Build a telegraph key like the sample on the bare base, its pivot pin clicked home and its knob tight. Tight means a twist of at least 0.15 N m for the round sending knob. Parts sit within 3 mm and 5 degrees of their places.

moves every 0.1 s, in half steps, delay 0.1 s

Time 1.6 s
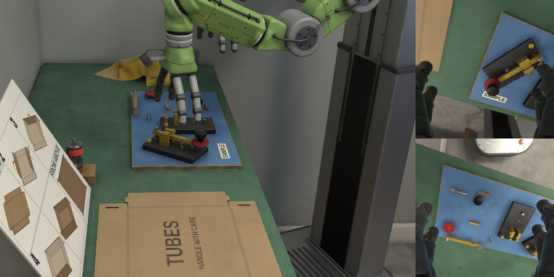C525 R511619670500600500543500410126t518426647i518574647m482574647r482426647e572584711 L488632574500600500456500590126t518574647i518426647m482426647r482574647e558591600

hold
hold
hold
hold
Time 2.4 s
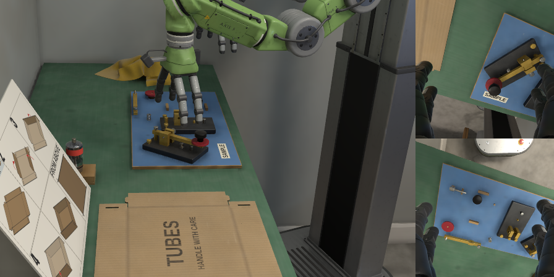C525 R511619670500600500544500410126t518426647i518574647m482574647r482426647e571584710 L488632574500600500456500590126t518574647i518426647m482426647r482574647e557591600

R497502496499492502500t500503500i500498500m500498500r500502500
R490508492498480503500t500508500i500492500m500492500r500508500
R476516485497460505500t500512500i500488500m500488500r500512500
R466522479496444507500t500511500i500489500m500489500r500511500
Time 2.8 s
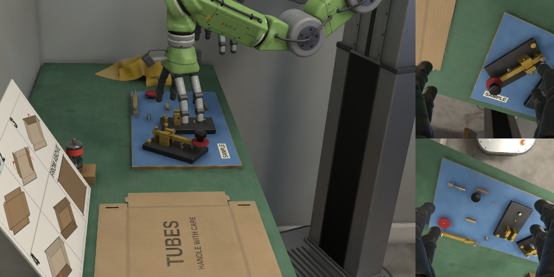C525 R510620668499600499552500415121t518432647i518569647m482569647r482431647e570585710 L488632574500600500456500590126t518574647i518426647m482426647r482574647e557591600

R458526472493432508500t500508500i500489500m500489500r500511500
R456528469489426508500t500506500i500489500m500489500r500511500
R453530469487422507500t500504500i500489500m500489500r500511500
R455530470487422507500t500505500i500489500m500489500r500511500
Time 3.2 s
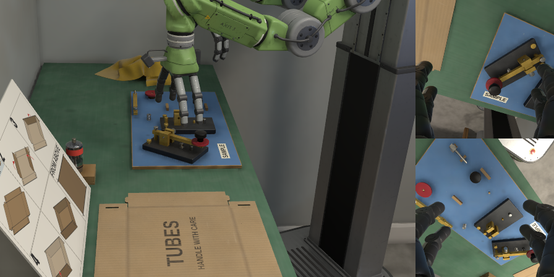C525 R501626662497600492586499450096t518443647i518555647m482555647r482445647e565590706 L488632574500600500456500590126t518574647i518426647m482426647r482574647e557591600

R453530469487422507500t500507500i500489500m500489500r500511500
R450530470486422504500t500508500i500489500m500489500r500511500
R450530470486422501500t500509500i500489500m500489500r500511500
R450532470487422499500t500509500i500488500m500488500r500512500
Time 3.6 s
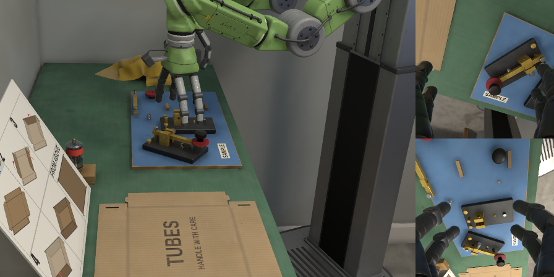C525 R490633655502599483600499504076t518451647i518542647m482542647r482458647e556592702 L488632574500600500456500590126t518574647i518426647m482426647r482574647e558591600

R451530468487424499500t500509500i500488500m500488500r500512500
R449530467488422498500t500508500i500488500m500488500r500512500
R449530467489422496500t500510500i500487500m500487500r500513500
R451530468488422493500t500512499i500488499m500488499r500512499
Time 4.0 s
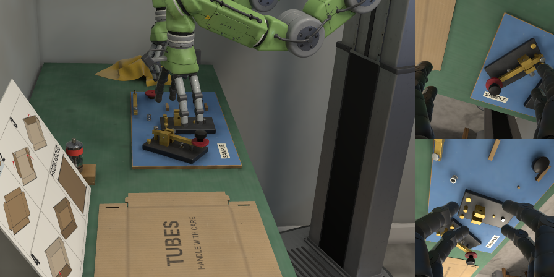C525 R480640648516597479583499556051t518461647i518528647m482528647r482472647e542589696 L488632574500600500456500590126t518574647i518426647m482426647r482574647e558591600

R453536469490426492500t500512499i500494499m500494499r500506499
R456544471492432493500t500513500i500496500m500496500r500504500
R472554480495456497500t500506500i500499500m500499500r500501500
R489560491497478501500t500505498i500488496m500488496r500512496
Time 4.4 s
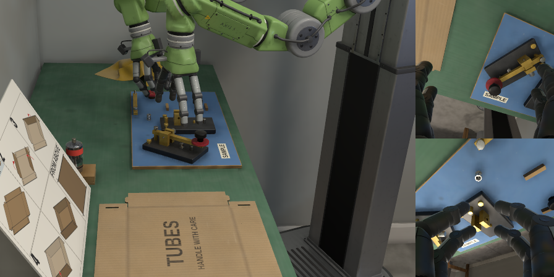C525 R471648642531594486545499589028t518476647i518520647m482520647r482480647e522581686 L488632574500600500456500590126t518574647i518426647m482426647r482574647e558591600

R502554501t500502500i500499500m500499500r500501500
R505536503t500505499i500494498m500494498r500506498
R503520504t500513496i500486494m500486494r500514494
Rt500500501i500503501m500503501r500497501
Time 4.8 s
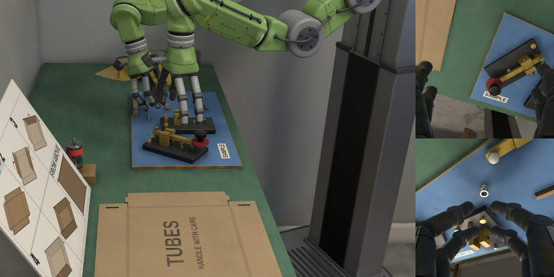C525 R470658642532594487540499592018t518481646i518514645m482514645r482486645e518582684 L488632574500600500456500590126t518574647i518426647m482426647r482574647e558591600

Rt500498502
Rm500511504r500489504
Rt500499501i500506502
hold
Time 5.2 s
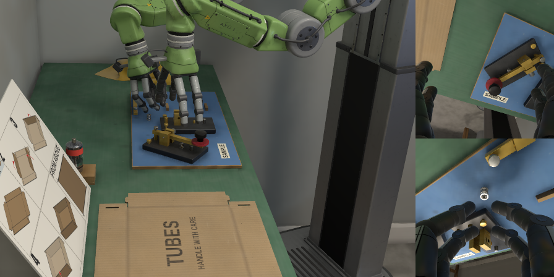C525 R470659642531594486540500592020t518481647i518517646m482517646r482483646e518583684 L488632574500600500456500590126t518574647i518426647m482426647r482574647e558591600

R506496501
hold
R505496503
hold
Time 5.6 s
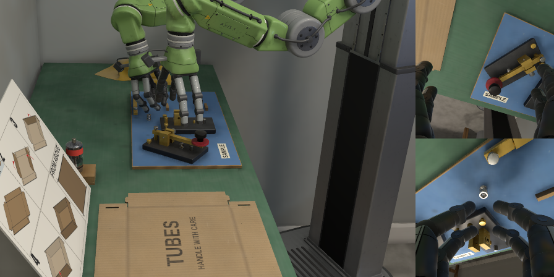C525 R470659642531594486540500592021t518482647i518518647m482518646r482482646e519583684 L488632574500600500456500590126t518574647i518426647m482426647r482574647e558591600

R502498501
hold
R502502501
R500510500498500499500
